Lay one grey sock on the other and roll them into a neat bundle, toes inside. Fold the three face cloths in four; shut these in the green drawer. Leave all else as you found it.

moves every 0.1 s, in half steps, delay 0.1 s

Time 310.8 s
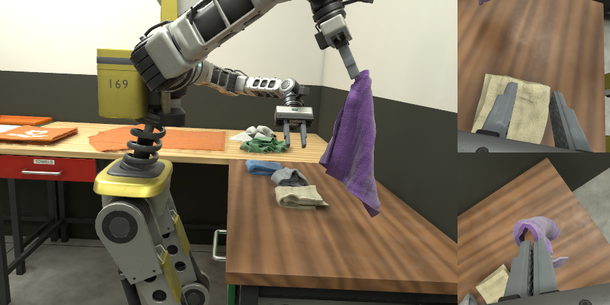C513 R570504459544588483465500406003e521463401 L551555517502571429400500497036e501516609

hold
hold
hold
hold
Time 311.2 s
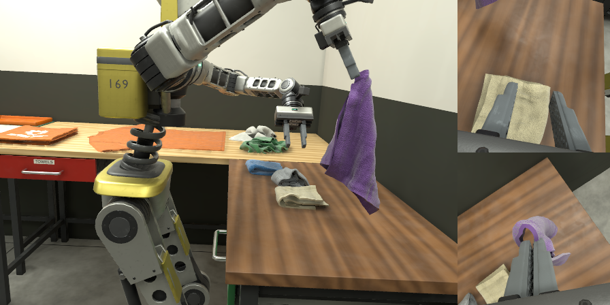C513 R570504459544588483465500406003e521463401 L551555517502571429400500497036e501516609

hold
hold
hold
R500500500503510508500
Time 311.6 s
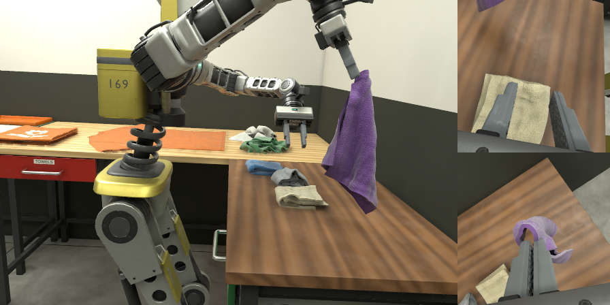C513 R570504459544588483465500406003e521463401 L551555517502571429400500497036e501516609

R500500500507518515500
R500500500507520517500
R498500500509520517500
R496500500509522515500
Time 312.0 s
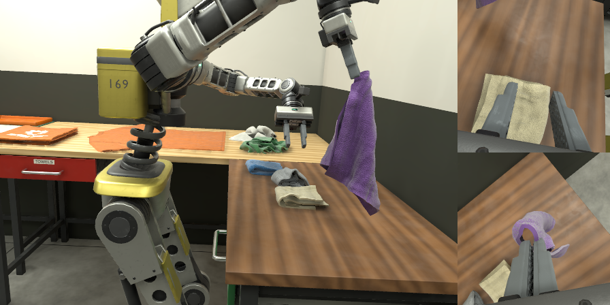C513 R570504459534592483455500411003e523463403 L551555517502571429400500497036e501516609

R496500498509522515500
R496502498511520515500
R494502499511520515500
R494502499511520515500e502500500
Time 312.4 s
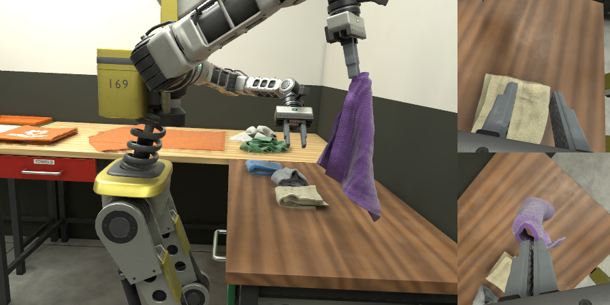C513 R569504459521597485442500419003e524464404 L551555517502571429400500497036e501516609

R494502497511520513500
R494502497513520513500
R494502497513520513500
R494500497513520511500
